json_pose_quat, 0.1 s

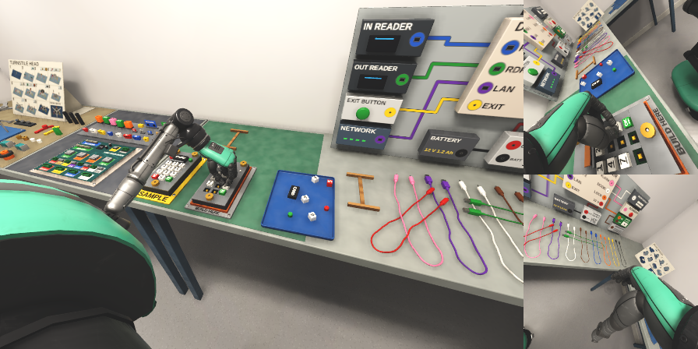R 289 -398 362, -1 1 -100, 94 -34 -1, 96, tips 15 -12 123, 21 106 124, 4 106 125, -13 107 122, -28 104 102. L 453 425 55, 0 -1 -100, -39 92 -1, 0, tips 16 -36 123, 17 -53 124, 7 -44 70, -10 -40 62, -21 -39 57. Base. Camera 97 46 505, 64 43 -64, 54 -84 -3
{"right": {"position": [0.289, -0.398, 0.362], "rotation": [0.006, -0.817, -0.576, 0.002], "gripper": 0.096, "thumb": [0.015, -0.012, 0.123], "index": [0.021, 0.106, 0.124], "middle": [0.004, 0.106, 0.125], "ring": [-0.013, 0.107, 0.122], "little": [-0.028, 0.104, 0.102]}, "left": {"position": [0.453, 0.425, 0.055], "rotation": [0.002, -0.197, 0.980, -0.003], "gripper": 0.000, "thumb": [0.016, -0.036, 0.123], "index": [0.017, -0.053, 0.124], "middle": [0.007, -0.044, 0.070], "ring": [-0.010, -0.040, 0.062], "little": [-0.021, -0.039, 0.057]}, "base": [0.000, 0.000, 0.000]}

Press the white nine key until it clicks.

{"left": {"position": [0.453, 0.425, 0.065], "rotation": [0.002, -0.197, 0.980, -0.002], "gripper": 0.013, "thumb": [0.015, -0.027, 0.124], "index": [0.015, -0.067, 0.126], "middle": [0.007, -0.043, 0.074], "ring": [-0.010, -0.040, 0.064], "little": [-0.021, -0.039, 0.059]}}
